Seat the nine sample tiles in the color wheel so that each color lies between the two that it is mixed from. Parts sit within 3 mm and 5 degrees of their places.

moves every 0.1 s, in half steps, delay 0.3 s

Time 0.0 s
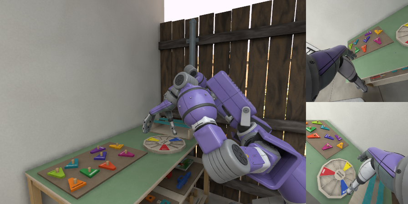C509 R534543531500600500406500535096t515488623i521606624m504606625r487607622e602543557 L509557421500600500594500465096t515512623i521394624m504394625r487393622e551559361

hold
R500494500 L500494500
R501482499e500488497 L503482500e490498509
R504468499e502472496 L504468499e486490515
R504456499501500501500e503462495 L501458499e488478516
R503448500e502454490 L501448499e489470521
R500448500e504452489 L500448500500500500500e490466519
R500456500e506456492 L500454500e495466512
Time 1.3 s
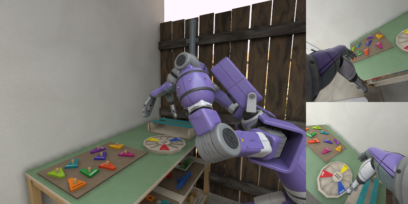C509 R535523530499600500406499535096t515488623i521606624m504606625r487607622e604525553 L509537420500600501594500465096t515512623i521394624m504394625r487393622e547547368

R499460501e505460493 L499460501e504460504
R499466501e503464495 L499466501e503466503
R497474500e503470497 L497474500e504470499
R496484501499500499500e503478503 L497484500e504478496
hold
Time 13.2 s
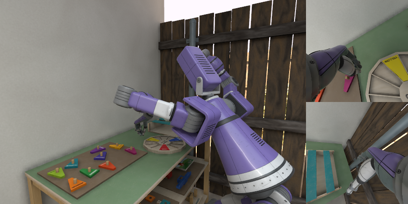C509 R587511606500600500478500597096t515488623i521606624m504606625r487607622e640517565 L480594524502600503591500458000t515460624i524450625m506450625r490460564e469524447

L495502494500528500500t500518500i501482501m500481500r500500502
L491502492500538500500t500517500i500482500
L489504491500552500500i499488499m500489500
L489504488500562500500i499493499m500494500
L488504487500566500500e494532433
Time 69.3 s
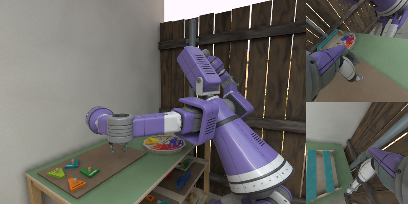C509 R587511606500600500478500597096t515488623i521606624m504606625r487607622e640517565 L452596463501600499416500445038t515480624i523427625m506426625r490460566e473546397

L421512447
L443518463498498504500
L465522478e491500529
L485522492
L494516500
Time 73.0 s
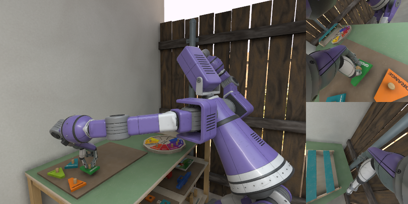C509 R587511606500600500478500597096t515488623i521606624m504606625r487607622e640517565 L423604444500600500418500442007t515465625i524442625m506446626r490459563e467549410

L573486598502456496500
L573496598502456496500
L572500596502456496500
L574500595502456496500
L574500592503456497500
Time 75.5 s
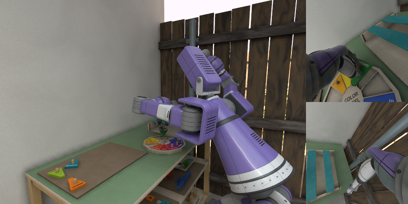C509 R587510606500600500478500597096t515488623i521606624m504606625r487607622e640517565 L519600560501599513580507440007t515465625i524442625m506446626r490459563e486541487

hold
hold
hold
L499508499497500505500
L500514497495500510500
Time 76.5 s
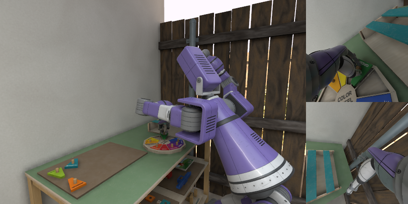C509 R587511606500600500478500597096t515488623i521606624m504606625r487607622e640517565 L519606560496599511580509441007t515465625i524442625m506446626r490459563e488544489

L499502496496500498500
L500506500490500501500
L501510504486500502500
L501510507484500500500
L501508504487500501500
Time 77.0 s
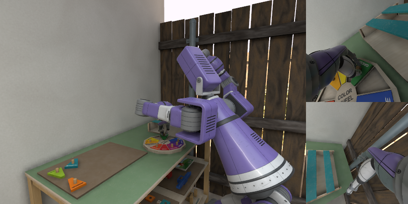C509 R587511606500600500478500597096t515488623i521606624m504606625r487607622e640517565 L519608558497600508580508441007t515465624i524442625m506446626r490459563e487544488

L500504503
hold
hold
hold
L500498500t500499500i500501500
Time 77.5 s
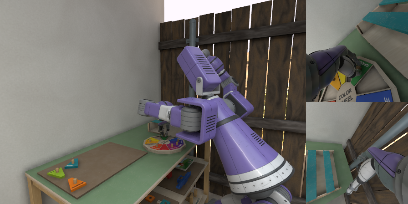C509 R587511606500600500478500597096t515488623i521606624m504606625r487607622e640517565 L519610559496600498580502440006t515465624i524441625m506446626r490459563e490545491

L500496500t499500500i500501500m500501500
L500494500t500501500i500499500m500499500
L500492500t500502500i500498500m500498500
L500486500t500502500i500497500m500497500
L499476499t500503500i500497500m500496500
L485462489499496499500t500508500i500492500m500488500r500500501e488474487
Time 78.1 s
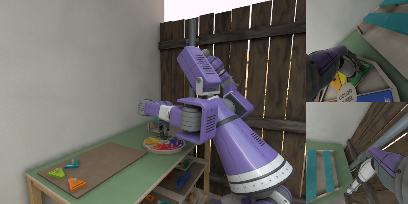C509 R587511606500600500478500597096t515488623i521606624m504606625r487607622e640517565 L519609559496600499580503440008t515466625i524441625m506446626r490459563e490545491

L467452475499490499500t500512500i500487500m500484500r500501502e477466475
L439460455500480500500i499489500m500486500e460474455
L415476437500472500500i499494500m500492500e450484440
L404488428499470499500r500500501e447492432
L400492426500468500500e451496426
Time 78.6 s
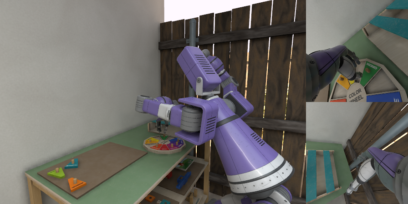C509 R587511606500600500478500597096t515488623i521606624m504606625r487607622e640517565 L514599555496600498583502445031t515476625i524430626m506432626r490460565e487539488

L402498426500468500500e454496421
L402500426499468499500e459500421
L405504426499468499500e465502421
L405500429500470500500
L402498429500470500500
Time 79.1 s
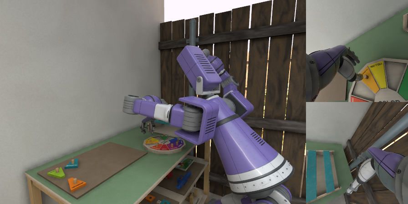C509 R587511606500600500478500597096t515488623i521606624m504606625r487607622e640517565 L485597534498600498597501474039t514480625i523426625m506427626r490460566e471537465

L401500425500468500500e482504425
L402500426500468500500e487500428
L404500428500468500500e491502433
L405500429500470500500
L404500428500470500500
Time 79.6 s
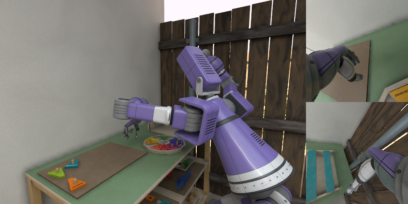C509 R587510606500600500478500597096t515488623i521606624m504606625r487607622e640517565 L461597516499600498600501500039t514480625i523426625m506427626r490460566e466538447

L402502426500468500500
L404500428501468501500e500502460
L404500428500468503500e504500465
L402498426500468503500e502502475
L404500428501470501500
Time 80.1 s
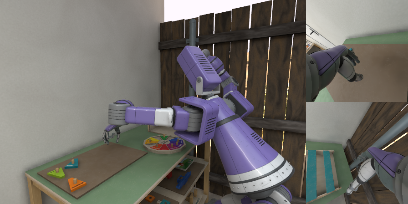C509 R587511606500600500478500597096t515488623i521606624m504606625r487607622e640517565 L435597496501600499595500530039t514480625i523426625m506427626r490460566e464540430

L402502426501470501500
L404504428500468500500
L408508432500470500500
L423512443500476503500e497508521
L443516457500482503500e497504524
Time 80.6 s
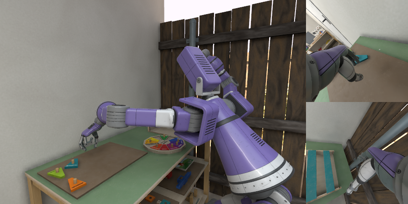C509 R587510606500600500478500597096t515488623i521606624m504606625r487607622e640517565 L406598474501600500581499559039t514480625i523426625m506427626r490460566e465542425

L469520477500490503500
L488522492500496503500
L496516498
L499506501
L500502503
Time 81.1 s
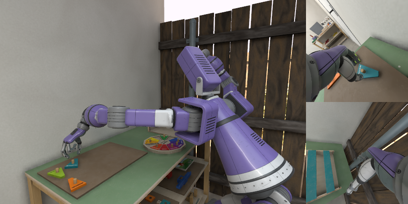C509 R587511606500600500478500597096t515488623i521606624m504606625r487607622e640517565 L392602464501600500571500570039t514480625i523426625m506427626r490460566e464544429

hold
hold
hold
L500514500t501493500i500505500m500506500
L501528501
L501530501i500505500m500506500
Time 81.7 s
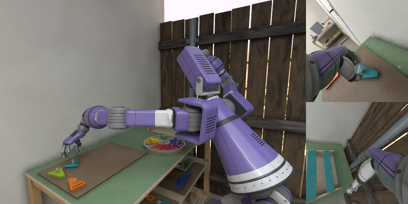C509 R587511606500600500478500597096t515488623i521606624m504606625r487607622e640517565 L392603464500600500571500570039t514480625i523426625m506427626r490460566e464545430

L500526500t500495500i500505500m500506500
L501520499t500495500i500505500m500506500
L500510500t500495500i500505500m500506500
L500504500t500495500i500506500m500506500
Lt500495500i500506500m500506500
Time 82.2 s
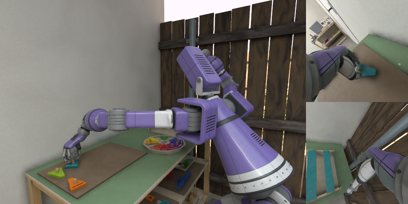C509 R587511606500600500478500597096t515488623i521606624m504606625r487607622e640517565 L392610464500600500571500570023t515472625i523433626m506435626r490460566e464548430

Lt499495500i500506500m500506500
Lt499495500i500506500m500506500
Lt500499499i500506499m500501499
Lt500496498i500502499m500502498
Lr500500499
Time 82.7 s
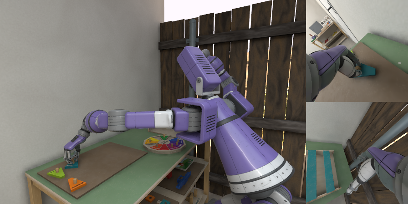C509 R587511606500600500478500597096t515488623i521606624m504606625r487607622e640517565 L392610465500600500571500570008t515466625i524441626m506443626r490460566e464548430

Li499499499r500500498
Li499501500
hold
hold
L500484500
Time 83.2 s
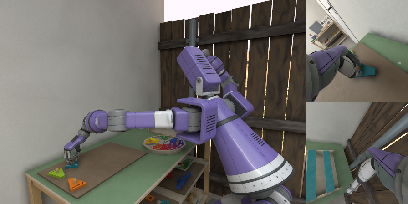C509 R587511606500600500478500597096t515488623i521606624m504606625r487607622e640517565 L392610465500600500571500570007t515465624i524442625m506444625r490460564e464548430

L501466501500502500500
L514448509500510500500
L529438520500522500500
L553448536499542499500e507472448
L575464548497560500500e509480441
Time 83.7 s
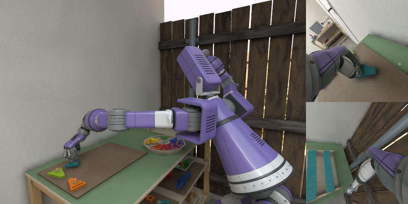C509 R587511606500600500478500597096t515488623i521606624m504606625r487607622e640517565 L392607465500600500572500570007t515465624i524442626m506444625r490460564e464547430

L584480556497566500500e511490443
L586488558499568499500e511496453
L586496558499570499500e511502461
L586500558499568501500t501497500i500502499m500501500r500500499e509504468
L586500558500568500500e507504478
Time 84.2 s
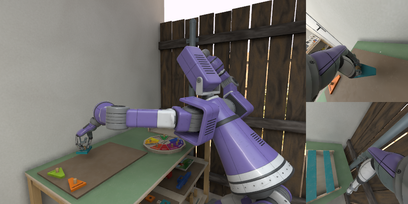C509 R587510606500600500478500597096t515488623i521606624m504606625r487607622e640517565 L408595475499600498594502534007t515465624i524442626m506444625r490460564e466541416

L586500558499568499500e505502482
L586502558500570500500e502502487
L587502559500570500500e500500494
L587500559500570500500e499500501
L587500559500570500500e495498507
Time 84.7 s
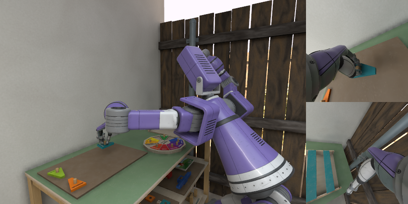C509 R587511606500600500478500597096t515488623i521606624m504606625r487607622e640517565 L434594492496600498593503465008t516465625i524442626m506444626r490460563e468542408

L586502558501570501500e493498514
L584502556501568501500e492496521
L589502558500570500500e491494532
Re500498497 L588500561500570500500e490492541
L586502558501568501500e490492546
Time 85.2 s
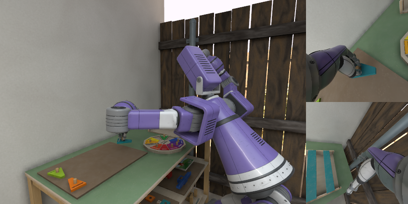C509 R587511606500600500478500597096t515488623i521606624m504606625r487607622e640517565 L455594506494600500558504419008t516465625i524442626m506444626r490460563e468541410

L586500558503570500500e492494555
L583498557503568500500e490496565
L586500560503570500500e491496575
L584502559501568499500
L583500557501568499500
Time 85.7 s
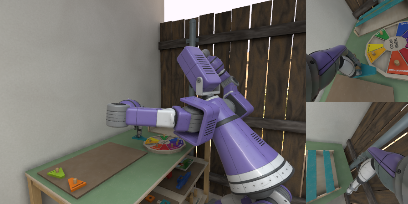C509 R587510606500600500478500597096t515488623i521606624m504606625r487607622e640517565 L481594522493600505491505401008t516465625i524442626m506444626r490460563e465539425

L586500558503570500500
L586500558504570499500
L583502557504568499500e522528603
L582504556503568500500e534524611
L583508557503568500500e546526612
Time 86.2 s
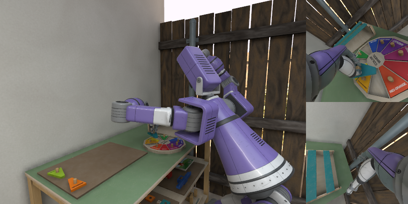C509 R587511606500600500478500597096t515488623i521606624m504606625r487607622e640517565 L502594537497600509437506423008t516465625i524442626m506444626r490460563e465541445

L580514554504564499500e557528613
L568522544503554500500
L548526533503538500500
L526530517503522500500
L508526506
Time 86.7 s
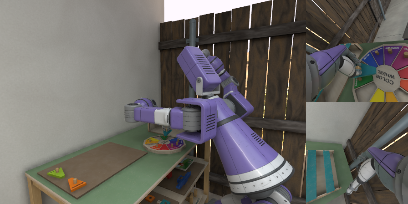C509 R587511606500600500478500597096t515488623i521606624m504606625r487607622e640517565 L525596552505599511403508476008t516465625i524442626m506444626r490460563e476549474

L501518501
L500508500
hold
hold
hold
